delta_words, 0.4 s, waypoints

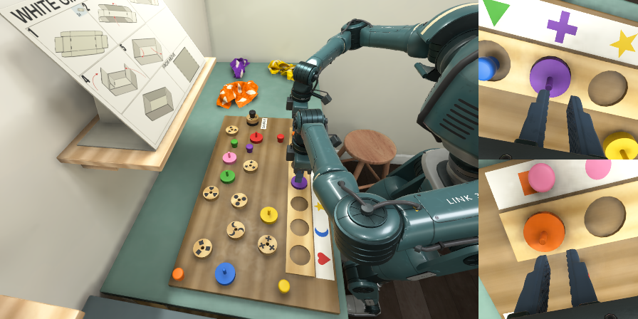R 176 575 704, -4 100 -1, -16 -1 -99, 20. L 147 578 467, -1 100 1, -15 1 -99, 21. Base. Camera 658, -5 73 69, 100 6 0

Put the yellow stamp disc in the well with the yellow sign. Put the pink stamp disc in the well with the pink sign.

R left 143 up 11 near 59 tipaway 1 tipleft 6 open 3 L left 86 up 10 near 91 tipaway 0 open 3 B500500500
